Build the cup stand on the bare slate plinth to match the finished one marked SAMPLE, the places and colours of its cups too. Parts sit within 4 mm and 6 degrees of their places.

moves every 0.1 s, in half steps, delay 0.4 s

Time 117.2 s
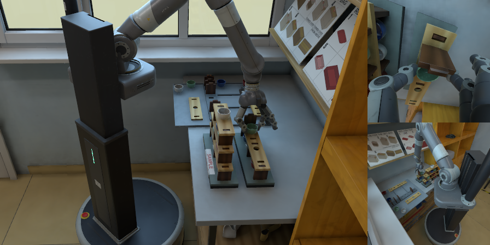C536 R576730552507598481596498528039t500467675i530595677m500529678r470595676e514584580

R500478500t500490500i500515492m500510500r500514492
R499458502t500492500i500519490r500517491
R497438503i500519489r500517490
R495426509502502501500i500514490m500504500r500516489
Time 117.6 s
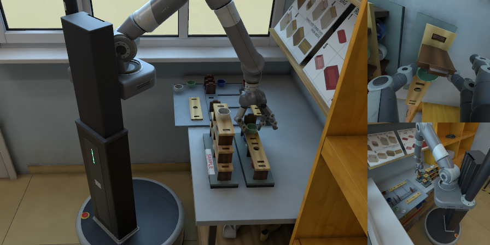C536 R576730552507598481596498528045t500464675i530595677m500532678r470595676e513583580

R490434522t500496500i500512490m500504500r500513490
R484452536503504503500r500511491
R475474554505508504500i500509492
R469494567505508504500i500505496
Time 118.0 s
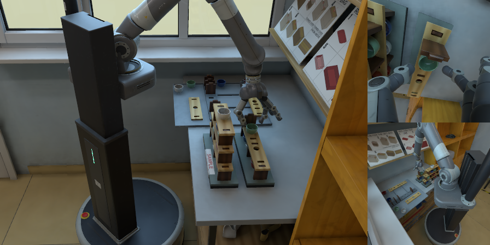C536 R576717553508598481596498528061t500457675i530616665m500541678r470613666e506576580

R462518582507508503500i500505496
R457534591507510503500i500504496
R456544593507510503500i500502498
R456546593509510502500i500502498
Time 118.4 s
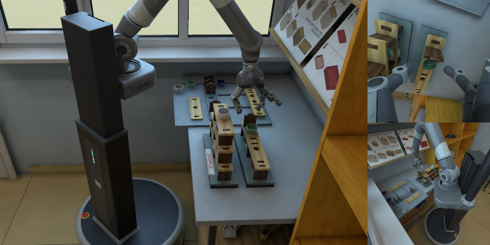C536 R571711565505599484597499523067t500454675i530621660m500544678r470624657e499571585

R456546593509510502500i500503497
R456544593509508502500
R455542597509508502500
R455536595509510502500
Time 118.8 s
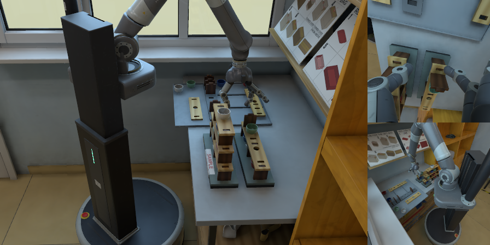C536 R561720585502599489599499515067t500454675i530622659m500544678r470624657e500572592

R458530587509510502500i500504496
R464522576509508502500
R471516559507506501500
R477510541506504499500
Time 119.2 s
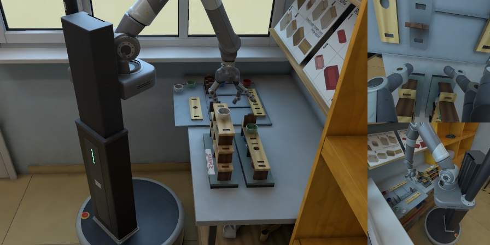C536 R551729607500600495600500508067t500454675i530622659m500544678r470624657e502574601

R490504522
hold
hold
hold
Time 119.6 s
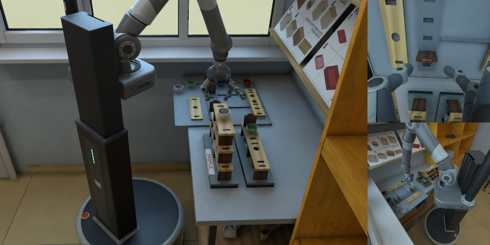C536 R544733620500600499600500503067t500454675i530622659m500544678r470624657e501576607

R501514498
R501530498t500504500i500503498m500496500
R501534498t500505500
R498530499m500495500
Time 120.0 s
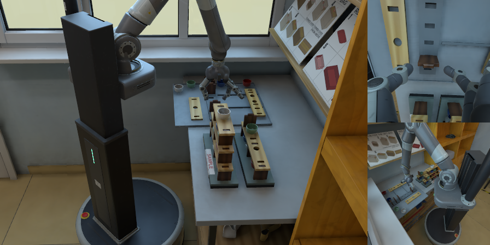C536 R544733621500600500600500503067t500454675i530622659m500544678r470624657e501576607

R498522499t500505500m500495500
R500516500t500505500m500495500
R502508501m500496500
Rt500505500m500496500
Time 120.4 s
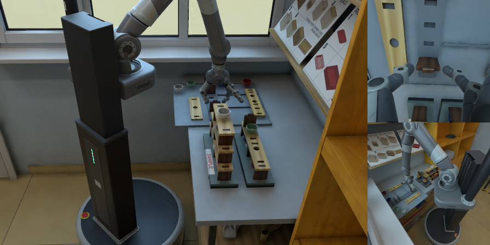C536 R544740621500600500600500503060t500457675i530624657m500540678r470624657e506580608

R498500499t500499500m500496500
Rt500502500
Rt500508498i500495504m500487497r500495504
Rt500515497i500493506m500480495r500493506
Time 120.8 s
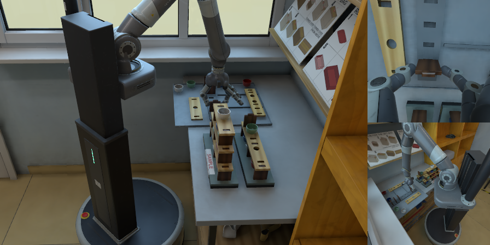C536 R544742621500600500600500503052t500461676i530625657m500536678r470624657e508582609

R500498500t500516496i500493506m500477493r500493506
R502484494t500517496i500492506m500477493r500492506
R506468487i500492506m500476493r500492506
R513458467i500492506r500492506
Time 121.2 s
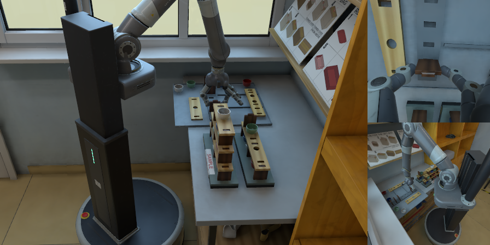C536 R544742621500600500600500503049t500462675i530621660m500534678r470621660e508582609

R520454447i500492505r500492505
R529448429i500492505r500492505
R534440417i500492505r500492505
R536436411i500492505r500492505
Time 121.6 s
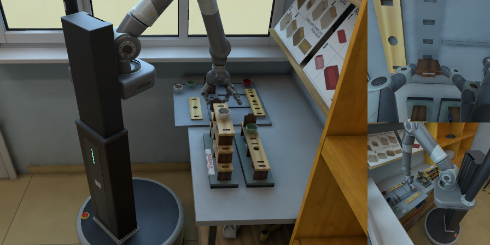C536 R545736617500600500600500503048t500463675i530612667m500534678r470612667e505578605

R537436409499502502500i500492504r500493504
R537438409
R537440409
R538440408i500497501e482488455
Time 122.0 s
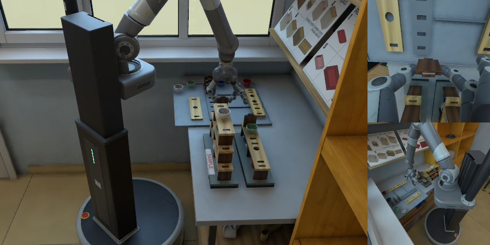C536 R552723600500600501600500503048t500463675i530603673m500534678r470603673e499571592

R537440406
R538446405
R538456405
R540474406
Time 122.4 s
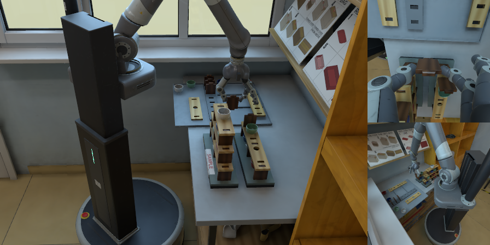C536 R561709579500600500600500502048t500463675i530597675m500534678r470598675e494567582

R536494411
R530520424
R524542438
R519562454
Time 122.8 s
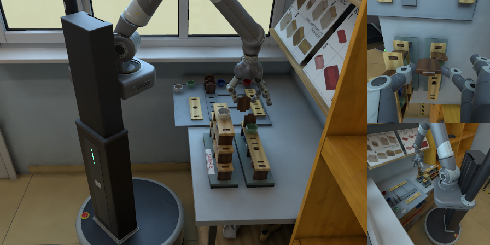C536 R569699558500600500600500502048t500463675i530595676m500534678r470598675e495568574

R513572467
R508564481
R503546490
R501522496
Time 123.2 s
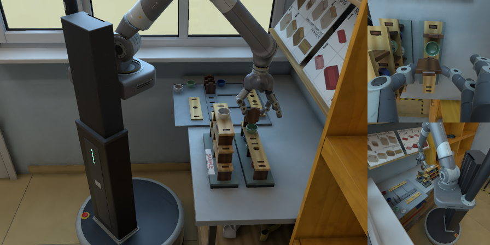C536 R575708543499600500600501502048t500463675i530595676m500534678r470598675e503576567

R501506498
hold
R499500502
hold
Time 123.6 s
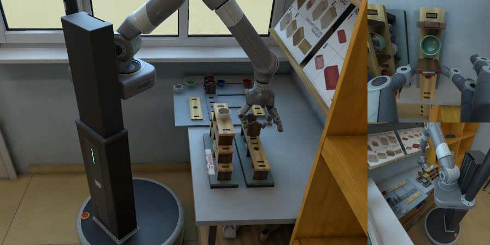C536 R577719540499600500600501502048t500463675i530595676m500534678r470598675e509582564

hold
R500502500501500498500
R501506498503500497500
R501508498
R500510500
R499510502
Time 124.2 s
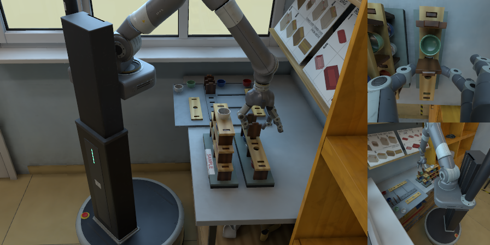C536 R576719540500600500600500502048t500463675i530595676m500534678r470598675e509582564

R499510502
R500510500
R500508500
R500506500
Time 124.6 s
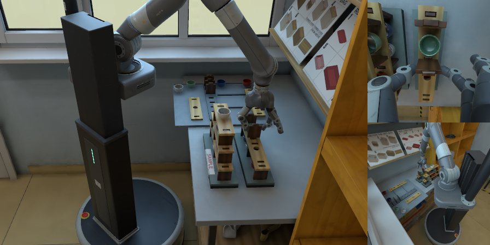C536 R577721540501600501600499502048t500463675i530595676m500534678r470598675e509583563

hold
hold
R500502500500500500500t500510498m500484496r500499500
R499500502t500502500m500496500r500499500
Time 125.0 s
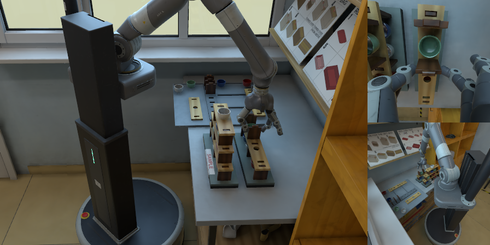C536 R577723540501600501600499502048t500463675i530595676m500534678r470598675e510583562

Rt500499500m500501500r500501500
R500498500t500498500m500502500r500501500
R500482503500502500500t500497500m500503500
R501464508500506500500t500495500i500504498m500506500r500503498
R503458531503518500500t500492500i500515492m500508500r500513492
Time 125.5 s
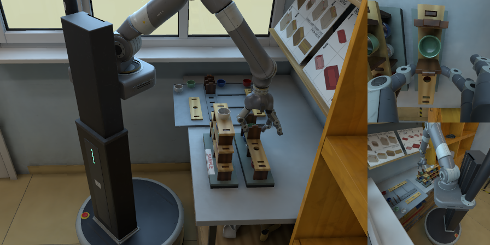C536 R577722540501600501600499502050t500462676i530595676m500535678r470597675e510583562

R508464557506532502500t500497500i500520488m500504500r500515491
R511474578507544503500i500520488m500501500r500516489
R513484590507552503500i500516489r500513490
R513494595506554505500i500510492r500511491
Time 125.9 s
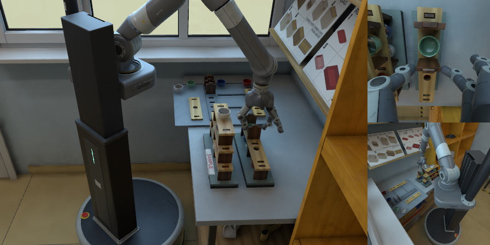C536 R577717542502600501600498498058t500458676i530597675m500539678r470600674e507580565

R513502595508554506500i500505495
R513508595508554506500i500503497r500505496
R514512594508556506500e511510540
R513516595508556506500
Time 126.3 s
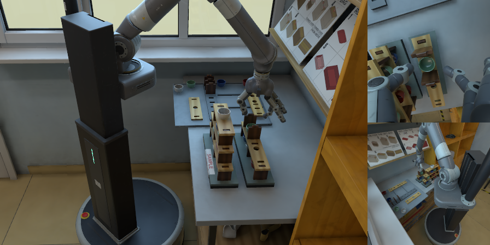C536 R579712560501600506593501463063t500456676i530621661m500542678r470618662e507578576

R513518595509554508500
R513518595508554509500i500505496
R513518595508554509500
R513520595508554509500i500503497
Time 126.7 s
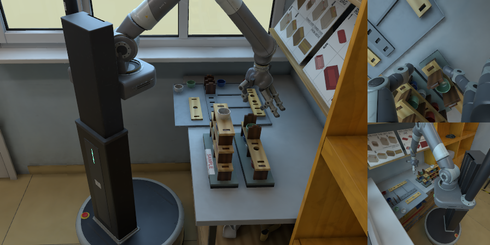C536 R582714581500599512568509427063t500456676i530621660m500542678r470625657e510580586

R513518595507554511500
R513518595507554511500
R513518595507554511500
R512520594507554513500
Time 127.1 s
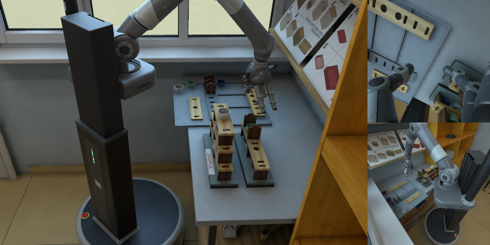C536 R585719603498598518531517407063t500456676i530625657m500542678r470625657e513585598

R513522595507554513500
R514522594507552513500
R513522595506552515500
R513524595506554515500
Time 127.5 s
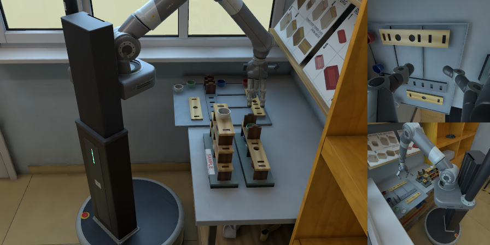C536 R588723625498597523487523403063t500456676i530625657m500542678r470625657e516591610

R513526595507554516500
R513528595507552516500
R515530594506552518500
R513530595506552518500
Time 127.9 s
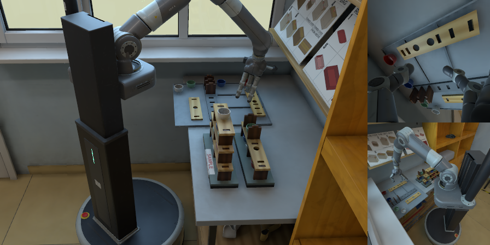C536 R591728646496596529447522419063t500456676i530625657m500542678r470625657e517600623

R513530592506550518500
R512528587506548518500
R511526576505542517500
R508520560506532512500
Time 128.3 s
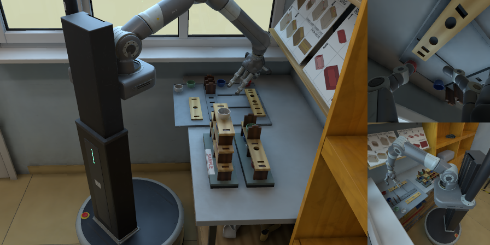C536 R594734668496594534416515449063t500456676i530625657m500542678r470625657e518613633

R509514540504522508500
R505506519502512504500
hold
hold
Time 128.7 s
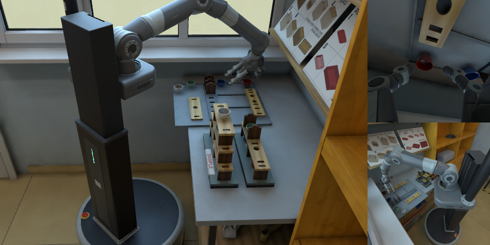C536 R596740686495592539402503481063t500456676i530625657m500542678r470625657e518626640

hold
R500514500
R502526501501500498500t500504500m500496500
R502532501t500505500m500495500
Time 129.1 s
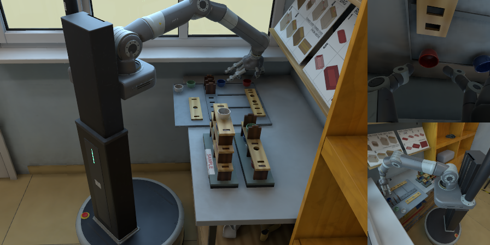C536 R597742690495591540401500489063t500456676i530625657m500542678r470625657e518628641

R500528500
R498522499t500505500m500495500
R500514500t500505500m500495500
R500506500t500505500m500495500
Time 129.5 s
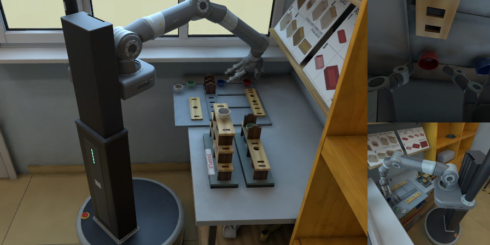C536 R597746690496591541401500488060t500457676i530625657m500540678r470625657e519631641

Rt500505500m500495500
R500500500t500505500m500495500
Rt500505500m500495500
Rt500501500m500498500
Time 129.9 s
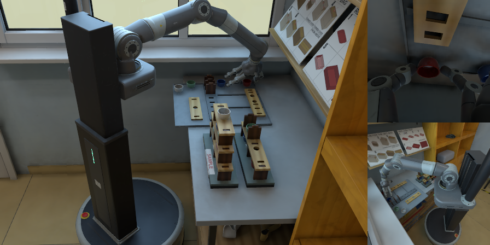C536 R597750691496591541401500488049t500462676i530625657m500534678r470625657e519634641

Rt500504499i500496503m500492498r500498502
R500498497500498500500t500508498i500493506m500487496r500494505
R492486488500492500500t500509497i500493506m500485495r500492507
R480468474500484500500t500511497i500492506m500485496r500492507
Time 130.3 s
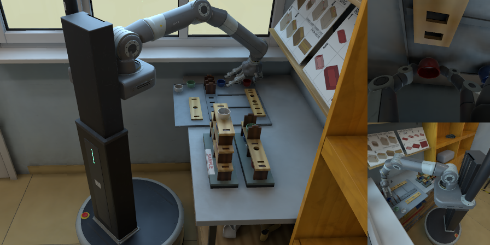C536 R597750691496591541401501489042t500466676i530625657m500531678r470625657e519634641

R467452455500472500500i500492506r500492506
R456444439499462502500i500492506r500492506
R452438426499458502500i500492505r500492505
R450434416499454502500i500492505r500492505
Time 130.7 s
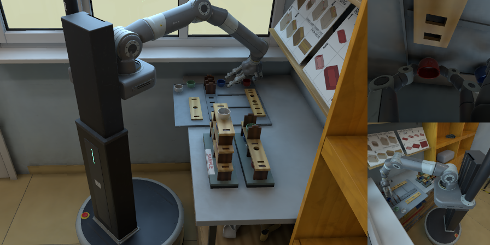C536 R595747688494591540402501482040t500467676i530617663m500530677r470618663e519629640

R451432412500452503500i500492505
R453434408499454504500i500492505r500493504e495436452
R456440405497454503500i500492504r500494503e493440451
R455444402497454503500e489446456
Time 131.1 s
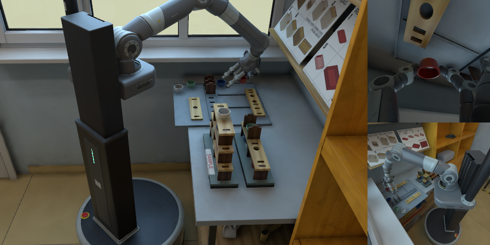C536 R584733672483592536412502453040t500467676i530607670m500530678r470608670e517612633

R458448399499454504500i500496502r500496502
R460450396499454504500i500496502r500495502
R464456394497454503500
R467460391497454503500
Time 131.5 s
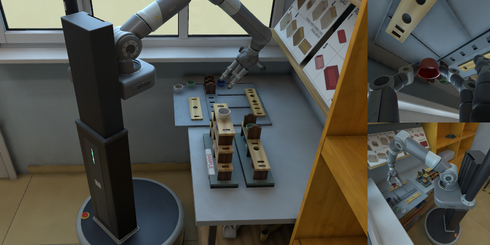C536 R574720651471592528433502425040t500467676i530598675m500530678r470601674e515598623

R469464388497454503500i500499500r500498501
R471468387499452502500
R473470386499452502500
R477474384497452503500
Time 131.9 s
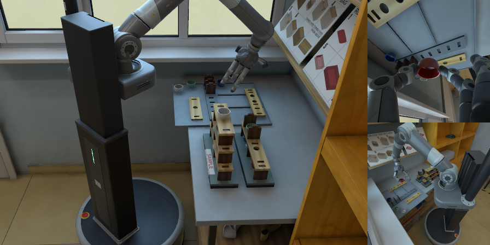C536 R566710627463592516463501407040t500467676i530595676m500530678r470596676e511588614

R484476382497452503500
R487476382499452502500
R493476381499450502500
R496476381496448502500
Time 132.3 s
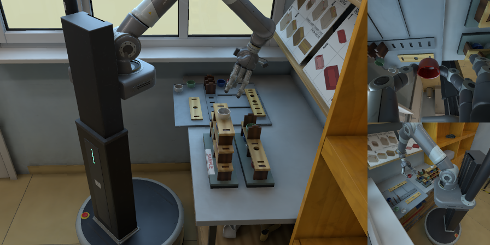C536 R560703602460592502498501400040t500467676i530594676m500530678r470595676e508581605

R503476382497448500500
R508480381497446500500
R517490383497444500500
R526502388497444500500
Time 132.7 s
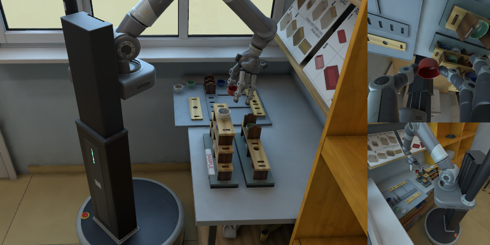C536 R558698575462591486536501407040t500467676i530594676m500530678r470595676e505577598

R535520395497444500500
R542540403498444499500e524520460
R545564418498450499500
R545582431498456499500
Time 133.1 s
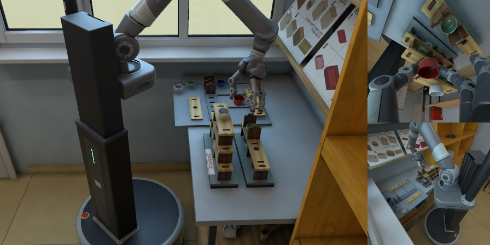C536 R562696549471591472571501430040t500467676i530594676m500530678r470595676e505575591

R540590453498464499500
R533586468500474497500
R523572480500484497500
R514552488500490497500
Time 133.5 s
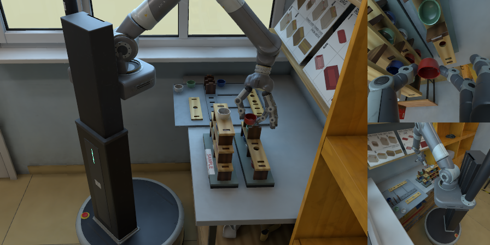C536 R571709530483591463592502462040t500467676i530594676m500530678r470595676e513582583

R507528495500494497500
R501508498
hold
hold
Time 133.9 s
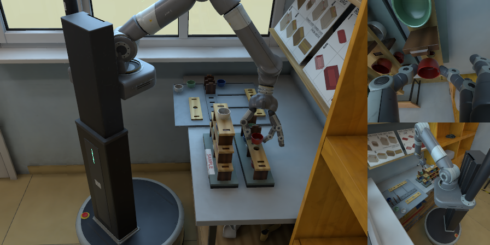C536 R577725525488591461597502475040t500467676i530594676m500530678r470595676e520592580

hold
R500504500498500499500
R498508499
R499510502497500500500
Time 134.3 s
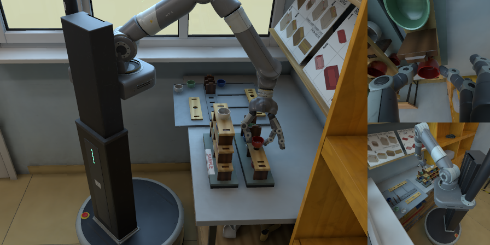C536 R577726525489591460597501476040t500467676i530594676m500530678r470595676e521593580

R500510500
R500510500
R499510502
R499508502
R500508503
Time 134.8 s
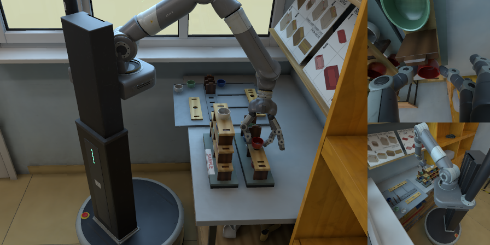C536 R577728525489591459597500476040t500467676i530594676m500530678r470595676e522594581

R500504500
R500502500
hold
hold
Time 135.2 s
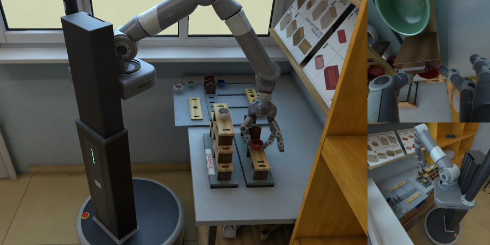C536 R577730525489590459597500476040t500467676i530594676m500530678r470595676e523595581

Rt500505499m500492498
R500500500t500501500m500499500
R500500500498500499500t500499500m500501500
Rt500497500m500502500
R502500501500500500500t500496500m500503500
R501496498t500492500i500507497m500507500r500507497
R500480500t500492500i500518490m500509500r500517491
R497458507i500520489r500520488
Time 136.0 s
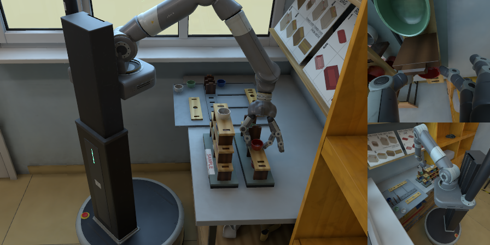C536 R577730525490590458597500476042t500466676i530594676m500532678r470595676e522595581

R493438525503498500500i500519488r500520486
R488428544507498498500t500496500i500514490m500504500r500513490
R481430565510498498500t500496500i500509492m500504500r500510492
R479442583511496499500i500506495
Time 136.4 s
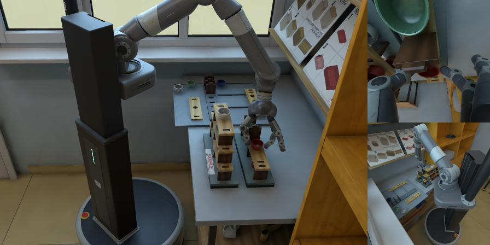C536 R577727525490590458597500476056t500459676i530605671m500539678r470605672e520592582

R475462598513494500500i500503497r500504497
R473480607513494500500i500505496e457462515
R472498611514494498500
R472510611517494498500i500503497
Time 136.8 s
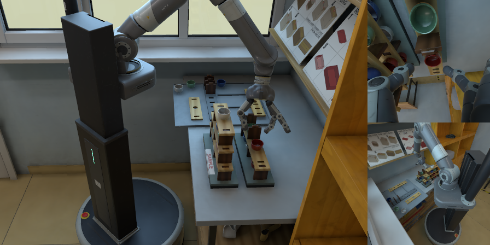C536 R574712537493593463598499478065t500455676i530621660m500543678r470622659e509579585

R472520611516496500500i500501499
R473526607516496500500
R475530608517494498500
R472528608517494498500
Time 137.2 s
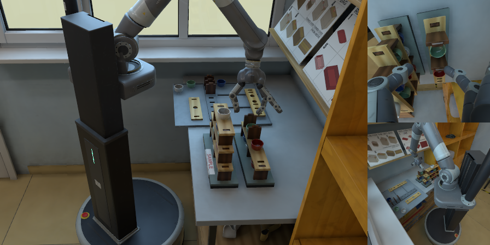C536 R568709561496596472599499483067t500454676i530624657m500544678r470625657e501572589

R472528608514494498500
R475528608514494498500
R475528608516494500500
R473528607517494498500
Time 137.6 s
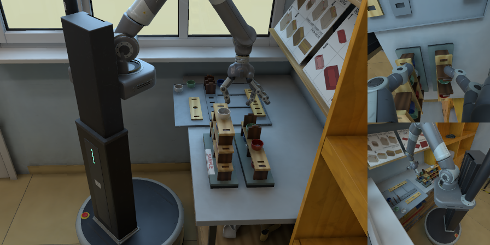C536 R562714585498599483599499487067t500454676i530625657m500544678r470625657e499571594

R473528607517494498500
R473526607517494498500
R475526608516494500500
R473526607516494500500
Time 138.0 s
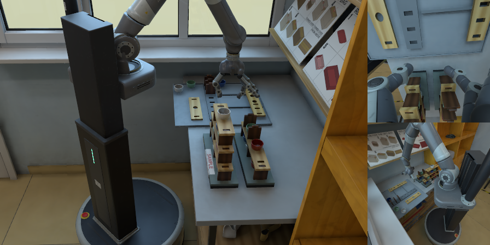C536 R556721610500600494600500492067t500454676i530625657m500544678r470625657e500572599

R475524608517494498500
R473524607516494500500
R475522598516494500500
R480520586516494500500
